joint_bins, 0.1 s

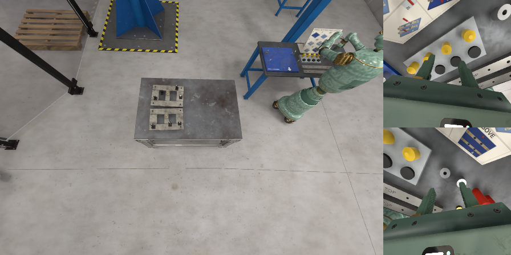R joints 65 27 -52 82 103 -130 42, 558 -201 862, 0 0 -100, 71 -71 0, 54. L joints 68 -6 -51 60 88 -131 50, 558 -9 863, 0 0 -100, -71 -71 0, 54. Torso joints 289. Base. Camera -990 1911 2161, 30 -6 -95, -2 -100 5

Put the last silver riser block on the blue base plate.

128 128 129 128 128 128 127 124 128 127 128 127 127 128 128 124 128 128 107 128
